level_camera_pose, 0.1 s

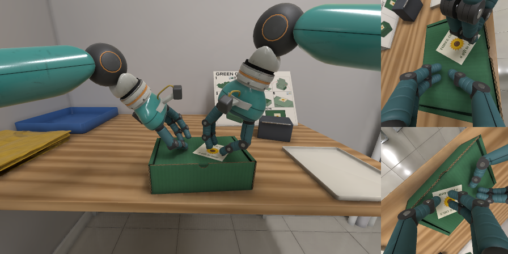R 64 156 348, -31 92 23, -75 -39 54, 14, tips 0 -16 145, 12 15 147, -12 15 147. L -19 165 399, 56 75 34, 4 39 -92, 12, tips 0 15 146, 12 -14 146, -12 -14 146. Base. Head 0 18. Camera 261, 0 31 95, 100 0 0
R516539337469592523425461554014t500500500i500500500m500500500 L495541350556575534504539408012t500500500i500500500m500500500 B500500500 E500500

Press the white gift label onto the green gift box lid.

R518539339470590531433457561014 L495543349556576534503539408018t500507502m500499501
